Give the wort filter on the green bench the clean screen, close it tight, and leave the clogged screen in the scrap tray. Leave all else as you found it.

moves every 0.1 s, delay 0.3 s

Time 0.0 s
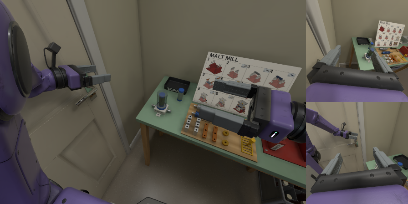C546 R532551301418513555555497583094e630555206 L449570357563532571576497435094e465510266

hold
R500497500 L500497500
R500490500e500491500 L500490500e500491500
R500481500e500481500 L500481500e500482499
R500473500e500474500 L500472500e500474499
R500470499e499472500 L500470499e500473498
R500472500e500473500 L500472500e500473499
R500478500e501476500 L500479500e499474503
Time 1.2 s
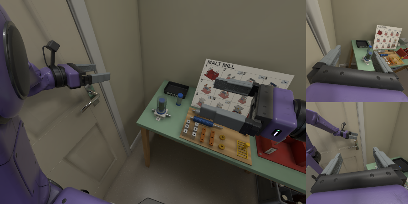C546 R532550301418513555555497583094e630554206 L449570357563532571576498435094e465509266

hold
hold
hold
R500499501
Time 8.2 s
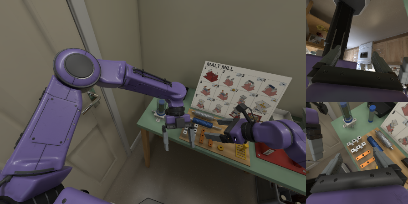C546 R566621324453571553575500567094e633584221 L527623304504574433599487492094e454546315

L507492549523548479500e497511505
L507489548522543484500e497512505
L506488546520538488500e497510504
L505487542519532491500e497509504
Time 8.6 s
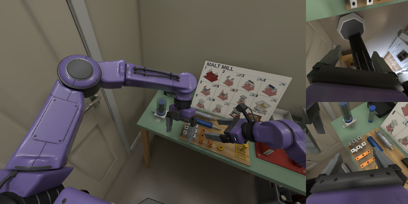C546 R566621324453571553575500567094e633584221 L529621319496592460560470426094e453550317

L503487538516527493500e497507503
L502488533514522495500e497505502
L501490527511518497500e498506502
L500492520509513499500
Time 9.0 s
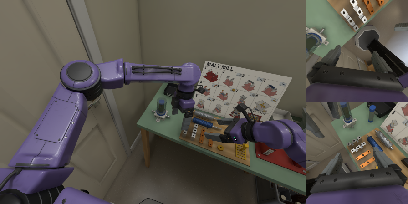C546 R566621324453571553575500567094e633584221 L531617335498599484517485403094e452554319

L500494513506509499500
L500497507
hold
L500500501501500500500
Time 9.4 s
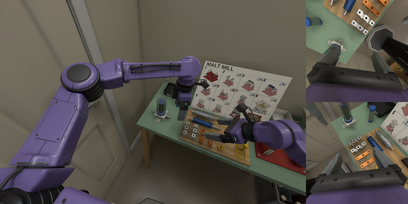C546 R566621324453571553575500567094e633584221 L531614344500600497497497400094e452555319

L500500500
hold
hold
B504500505
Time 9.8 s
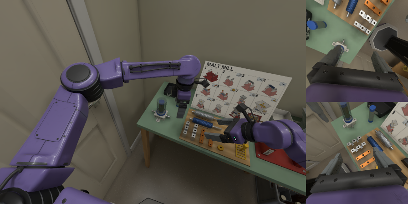C546 R566621324453571553575500567094e633584221 L531613346500600500493500400094e452555319

B516500519
B531501538
R499502505 L499502505 B543502553
B545502556
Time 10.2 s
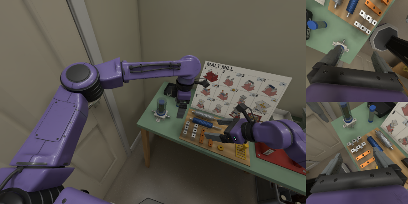C546 R566621324453571553575500567094e634584225 L531613346500600500493500400094e451555321

B539502547
B524501529
hold
R501497492 L501496492
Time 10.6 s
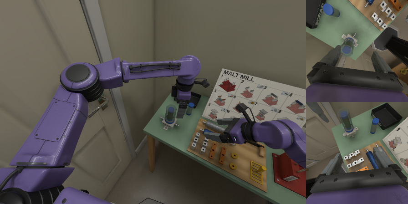C546 R566621323453571552575500567094e633584224 L531614345500600500493500400094e450555318

hold
hold
hold
R499501503
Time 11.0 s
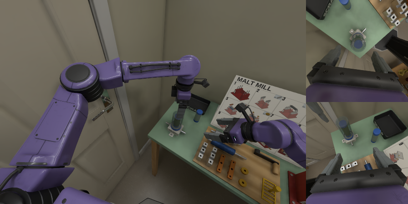C546 R566621324453571553575500567094e633584222 L531613346500600500493500400094e452555319

hold
hold
hold
hold
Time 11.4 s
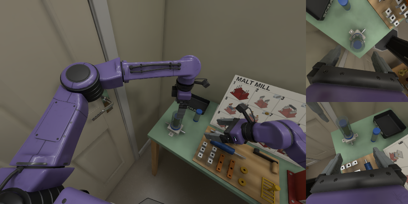C546 R566621323453571553575500567094e633584221 L531613345500600500493500400094e452555318

hold
hold
L501514499500501500484
L502530500
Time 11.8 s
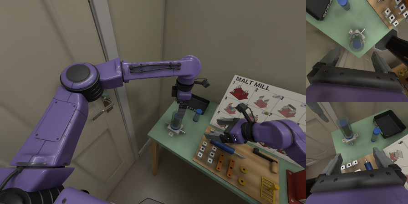C546 R566621324453571553575500567094e633584221 L531613345500600500493500400094e452555319

L502545501500502500500
L501548501500502500500
L500544500500502500500
L500535499500502500500e501521504
